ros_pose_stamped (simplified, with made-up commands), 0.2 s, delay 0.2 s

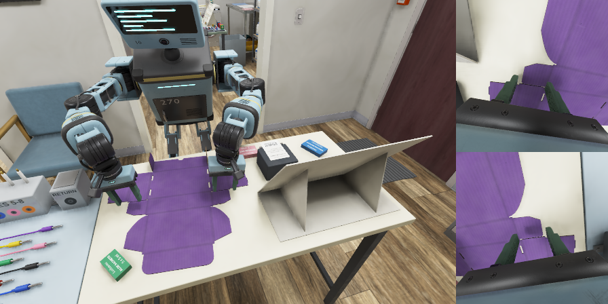R 683 -168 51, 0 10 -99, 1 -99 -10, 56. L 681 146 49, -1 -9 -100, 0 -100 9, 56. Base. Camera 1202 92 618, -77 10 -62, 15 99 -2
right_pose: {position: {x: 0.6826, y: -0.1678, z: 0.0506}, orientation: {x: -0.999, y: -0.006, z: 0.000, w: 0.053}}
right_gripper: {position: 0.0555}
left_pose: {position: {x: 0.6809, y: 0.1462, z: 0.0487}, orientation: {x: 0.999, y: -0.001, z: -0.006, w: 0.046}}
left_gripper: {position: 0.0561}
base: {forward: 0.0000, left: 0.0000, turn_left: 0.000}

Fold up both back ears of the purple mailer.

right_pose: {position: {x: 0.6853, y: -0.1672, z: 0.0496}, orientation: {x: -0.999, y: -0.006, z: -0.006, w: 0.051}}
left_pose: {position: {x: 0.6828, y: 0.1455, z: 0.0477}, orientation: {x: 0.999, y: -0.002, z: -0.002, w: 0.040}}
base: {forward: 0.0000, left: -0.0001, turn_left: 0.000}
